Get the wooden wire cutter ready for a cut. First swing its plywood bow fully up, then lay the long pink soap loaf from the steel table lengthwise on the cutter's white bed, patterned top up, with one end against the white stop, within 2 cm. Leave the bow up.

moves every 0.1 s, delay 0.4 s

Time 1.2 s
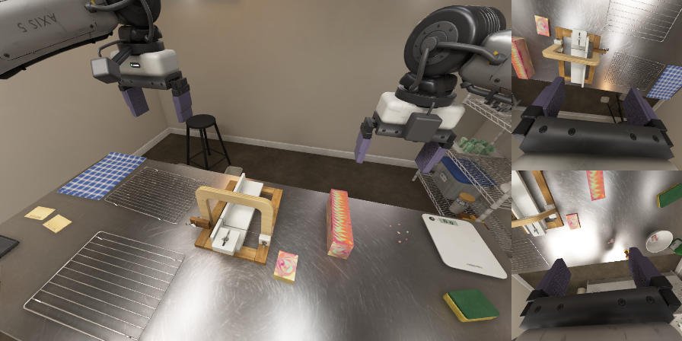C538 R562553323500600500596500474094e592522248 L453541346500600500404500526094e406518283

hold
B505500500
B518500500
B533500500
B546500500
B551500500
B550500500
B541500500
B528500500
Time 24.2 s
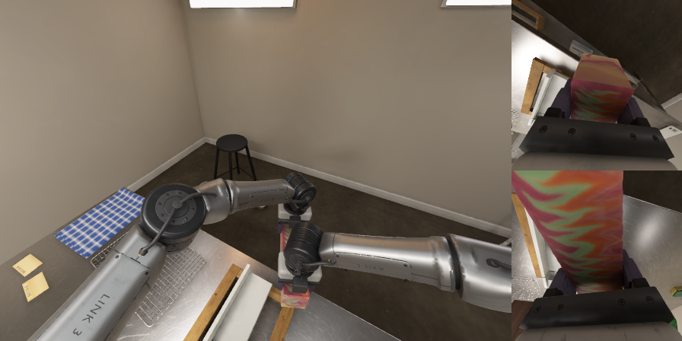C538 R526640305500600499600500491063e591560265 L530640347500600500600500491063e466571304

B502500511
hold
hold
hold
hold
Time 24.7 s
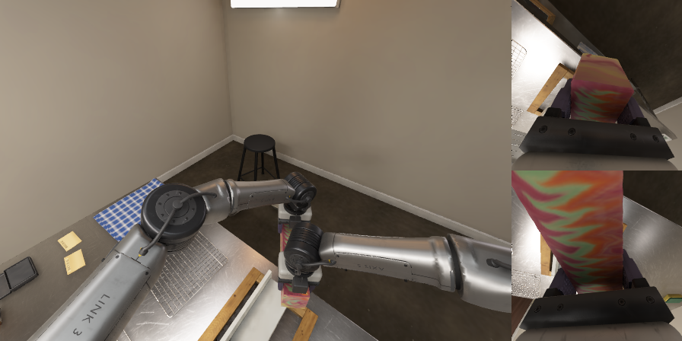C538 R526640305500600499600500491063e590560267 L530640347500600500600500491063e465571304

R495498496500502500500 L498498496500502500500
R489499490500505500500 L495499489500505500500
R480501483500508500500 L491501482500508500500
R474502479500510500500 L490502476500511500500
R470503476500513500500 L489503471500513500500
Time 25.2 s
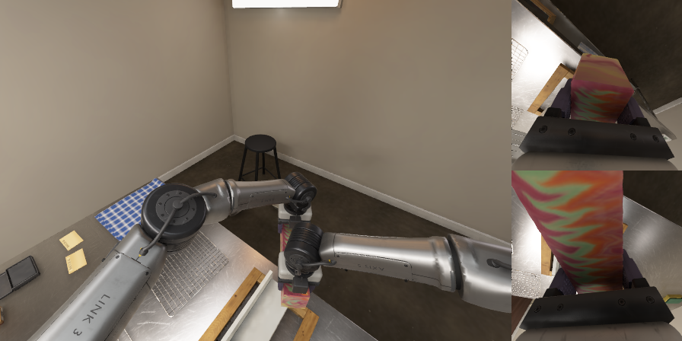C538 R526640304500600499600500491063e590560267 L530640347500600500600500491063e464571304

R467504475500515500500 L489504468499515500500
R466505475499516500500e471501510 L488505467499516501500
R465506475499516500500e471500509 L488507465499516501500
R467508476500516500500e469504509 L488508465499516501500
R468511476500515500500e469506508 L487511465499515501500
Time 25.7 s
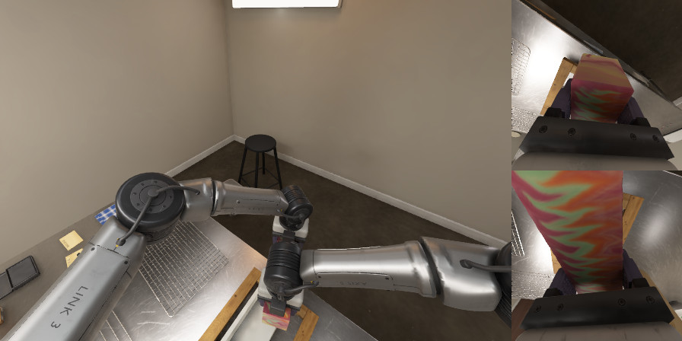C538 R513643293500600500596500472063e583559270 L525642334500600501596500472063e455567306

R471517476500512500500 L486517467498511501500
R474524476500508500500 L484523469498508501500
R479528480500504500500 L485527477499504501500
R484529486 L486528485e498511501
R489524492 L489523492
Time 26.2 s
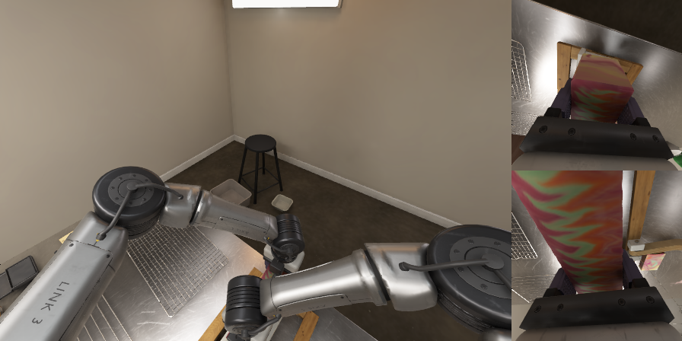C538 R495648279499600499583500444063e568560275 L518648315500600500583500444063e447564307

R493517496 L493515496
R496511499 L496509499
R497509500500500500510 L497508500500500500510
R498505500500500500505 L499504500500500500505
hold
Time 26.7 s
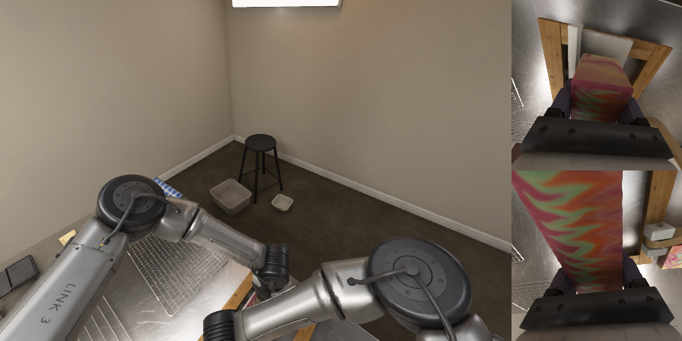C539 R485662271499600499580500440063e555571278 L511663305499600500580500440063e444569308

hold
hold
hold
hold
hold
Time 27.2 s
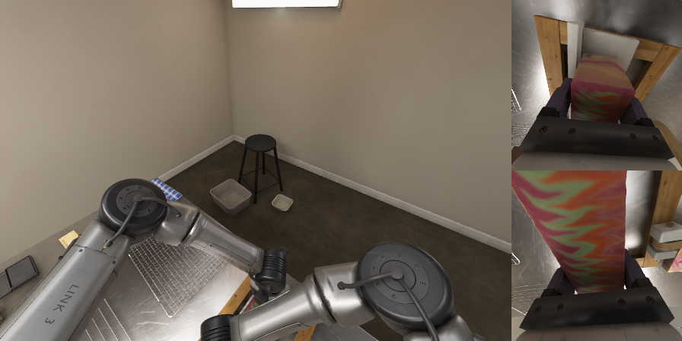C538 R484666271499600500580500440068e552575278 L510666304500600500580500440069e444572308

R501489500500500500526 L500489500500500500526
R500476500 L500476500
R500463501 L500462501
R500454500 L499454500
R500451501 L500451500
R500453501 L500453500e490470495
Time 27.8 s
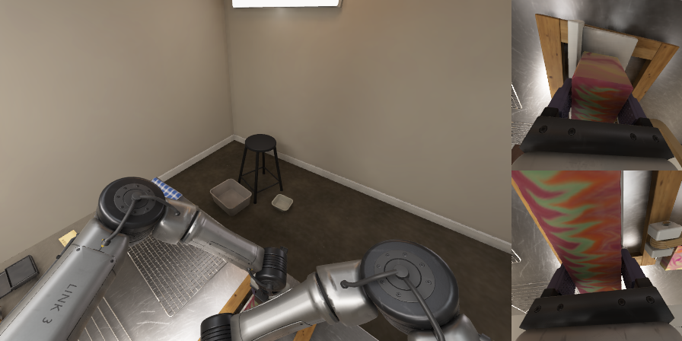C538 R484662270499600500580500440068e553573278 L510662304500600500580500440068e443571308

R500463500 L500463500e493475495
R500475500 L500475500
R500488500 L500488500
R500496500 L500496500
hold
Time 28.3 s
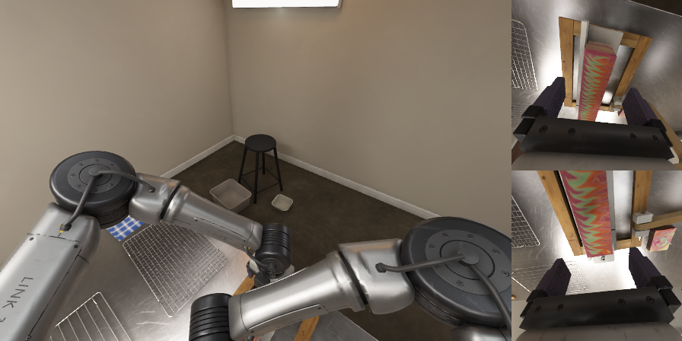C538 R484638271499600500580501440094e558558276 L510638304500600500580500440094e438556306

hold
hold
hold
hold
hold
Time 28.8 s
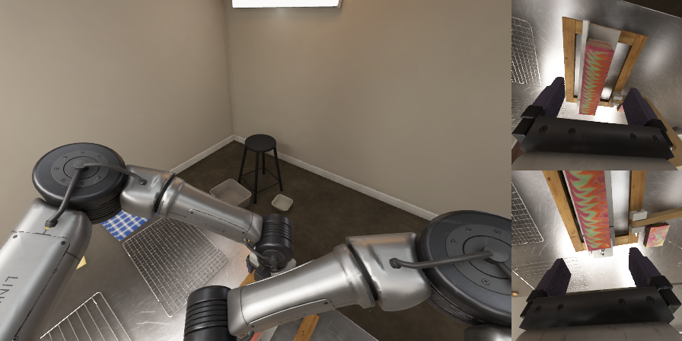C538 R484633271499600500580500440094e559554275 L510633304499600500580500440094e436552305

hold
hold
hold
hold
hold
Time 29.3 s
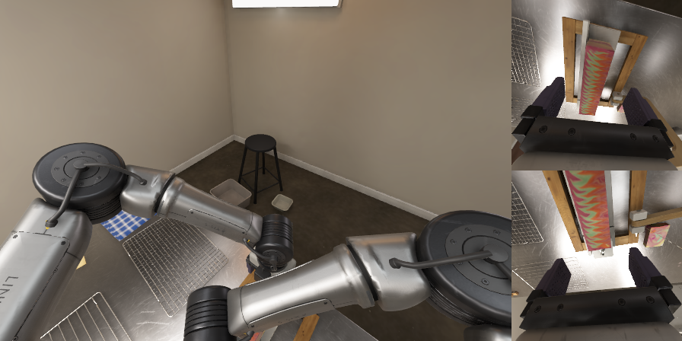C538 R484633271499600500580500440094e559554275 L510633304499600500580500440094e436552306

done
